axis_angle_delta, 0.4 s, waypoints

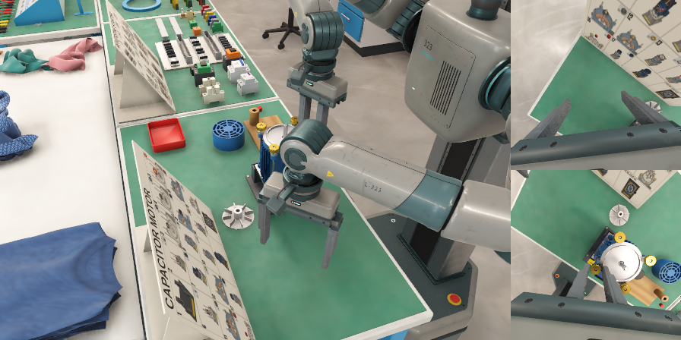R 494 47 1023, 0 0 -100, 45 -89 0, 32. L 631 292 949, 1 0 -100, 71 -71 1, 122. Base. Camera 878 769 1621, -24 -71 -66, -95 32 0

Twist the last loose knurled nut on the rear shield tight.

right position: -0.1 0.0 0.0; rotation: 0.00 0.00 1.00 67.3
left position: 0.0 0.0 0.0
base: 0.0 0.0 0.0
